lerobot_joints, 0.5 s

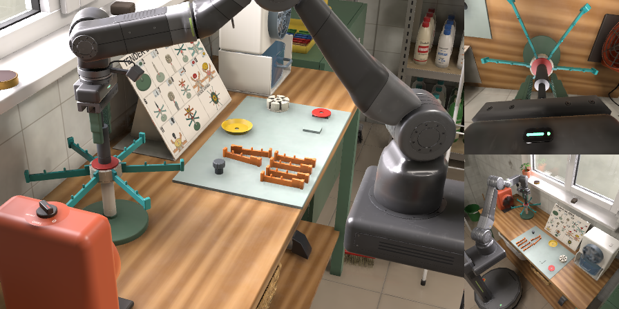R joints -25 52 48 0 80 -166, 684 216 234, 0 0 -100, -19 98 0, 38. Torso joints 537. Base. Camera 2 1255 859, 31 -82 -49, -94 -35 1
{"j1.pos": -24.7, "j2.pos": 52.1, "j3.pos": 47.9, "j4.pos": 0.1, "j5.pos": 79.9, "j6.pos": -166.0, "grip.pos": 34, "t1.pos": 536.9, "forward.pos": 0.0, "left.pos": 0.0, "turn_left.pos": 0.0}

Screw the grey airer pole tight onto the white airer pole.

{"j1.pos": -24.7, "j2.pos": 52.1, "j3.pos": 48.0, "j4.pos": 0.0, "j5.pos": 79.7, "j6.pos": -165.9, "grip.pos": 0, "t1.pos": 536.9, "forward.pos": -0.1, "left.pos": -0.1, "turn_left.pos": 0.0}
